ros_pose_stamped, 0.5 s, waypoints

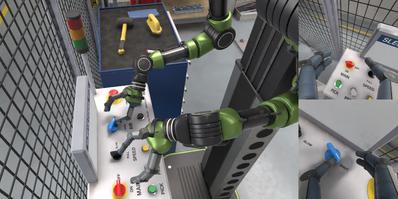R 446 -63 993, 80 21 -57, 48 -79 39, 49, tips 0 -39 146, 12 26 146, -12 27 147. L 392 243 1142, 74 27 -61, 34 -94 0, 81, tips 0 50 146, 12 -49 146, -12 -48 147. Camera 376 541 1734, -9 -66 -75, -99 15 -1
right_pose: {position: {x: 0.4460, y: -0.0633, z: 0.9926}, orientation: {x: 0.824, y: 0.322, z: 0.463, w: 0.053}}
right_gripper: {position: 0.0485}
right_thumb: {thumb_x: 0.0000, thumb_y: -0.0391, thumb_z: 0.1463}
right_index: {index_x: 0.0115, index_y: 0.0260, index_z: 0.1463}
right_middle: {middle_x: -0.0115, middle_y: 0.0271, middle_z: 0.1469}
left_pose: {position: {x: 0.3921, y: 0.2433, z: 1.1420}, orientation: {x: -0.884, y: -0.155, z: -0.434, w: 0.076}}
left_gripper: {position: 0.0813}
left_thumb: {thumb_x: 0.0000, thumb_y: 0.0500, thumb_z: 0.1457}
left_index: {index_x: 0.0115, index_y: -0.0485, index_z: 0.1463}
left_middle: {middle_x: -0.0115, middle_y: -0.0483, middle_z: 0.1470}

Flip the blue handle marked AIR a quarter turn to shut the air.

right_pose: {position: {x: 0.4776, y: -0.0657, z: 0.9911}, orientation: {x: 0.767, y: 0.434, z: 0.473, w: 0.008}}
right_gripper: {position: 0.0293}
right_thumb: {thumb_x: 0.0000, thumb_y: 0.0002, thumb_z: 0.1347}
right_index: {index_x: 0.0115, index_y: 0.0265, index_z: 0.1469}
right_middle: {middle_x: -0.0115, middle_y: 0.0268, middle_z: 0.1469}
left_pose: {position: {x: 0.3943, y: 0.2415, z: 1.1419}, orientation: {x: -0.885, y: -0.155, z: -0.432, w: 0.076}}
left_gripper: {position: 0.0814}
left_thumb: {thumb_x: 0.0000, thumb_y: 0.0502, thumb_z: 0.1457}
left_index: {index_x: 0.0115, index_y: -0.0489, index_z: 0.1463}
left_middle: {middle_x: -0.0115, middle_y: -0.0486, middle_z: 0.1470}
